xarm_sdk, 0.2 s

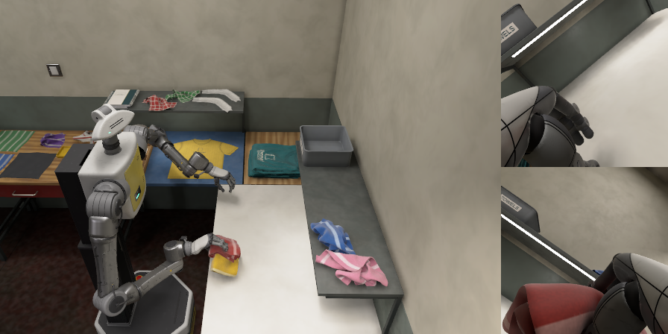R 498 -107 131, 86 7 -50, 50 4 87, 20, tips 13 19 135, 26 55 136, 4 57 137, -12 59 131. L 481 324 104, 25 -4 -97, -95 16 -25, 28, tips 15 -29 134, 25 -73 136, 6 -73 135, -11 -73 131. Base. Camera 629 -1286 1485, -1 80 -61, 100 1 0
right.set_servo_cartesian([498.4, -106.8, 131.2, 120.1, 0.1, 94.7])
right.set_gripper_position(166)
right.move_thumb(13.4, 19.2, 134.8)
right.move_index(26.2, 54.8, 135.9)
right.move_middle(3.7, 56.5, 137.0)
right.move_ring(-11.7, 58.8, 131.5)
left.set_servo_cartesian([481.3, 323.9, 103.6, -165.3, 0.1, -99.5])
left.set_gripper_position(230)
left.move_thumb(14.9, -28.5, 134.2)
left.move_index(24.9, -72.6, 135.6)
left.move_middle(6.5, -72.9, 135.2)
left.move_ring(-11.5, -73.2, 131.2)
base.move(0.0, 0.0, 0.0)

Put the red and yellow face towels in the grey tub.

right.set_servo_cartesian([500.9, -105.6, 135.3, 120.3, 0.0, 94.7])
right.set_gripper_position(45)
right.move_thumb(18.6, 63.4, 121.5)
right.move_index(19.3, 33.2, 125.9)
right.move_middle(5.2, 43.1, 130.2)
right.move_ring(-11.4, 54.5, 129.6)
left.set_servo_cartesian([481.2, 323.9, 103.5, -165.3, 0.1, -99.5])
left.set_gripper_position(231)
left.move_thumb(15.3, -28.5, 134.2)
left.move_index(24.6, -73.3, 135.4)
left.move_middle(6.5, -72.8, 135.2)
left.move_ring(-11.5, -72.4, 131.4)
base.move(0.2, 0.0, 0.0)
